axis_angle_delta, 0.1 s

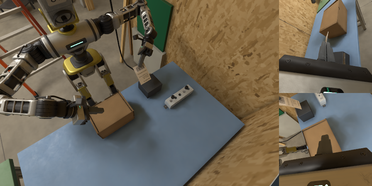R 531 -81 1088, 18 68 -71, 97 -25 0, 0. L 392 239 1054, 52 -77 -37, -57 1 -82, 0. Base. Camera 829 -76 1656, -41 29 -86, 59 81 -1

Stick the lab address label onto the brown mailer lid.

right position: 0.1 0.1 0.1; rotation: 0.09 -0.09 -0.99 0.3; gripper: 0.0
left position: 2.3 -4.4 1.8; rotation: -0.90 -0.42 0.09 0.3; gripper: 0.0
base: 0.0 0.0 0.0
